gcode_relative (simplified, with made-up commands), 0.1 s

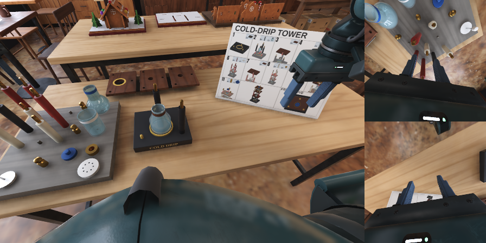R 328 -360 923, -1 0 -100, 20 98 -1, 58. L 524 389 938, 1 0 -100, -65 76 0, 42. Base. Head -11 49. Camera 106 -15 1173, 64 -12 -76, -19 -98 0

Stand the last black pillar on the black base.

T2 G91 G1 X0.6 Y19.2 Z-3.8 A0.2 B0.2 C0.0 S42.2
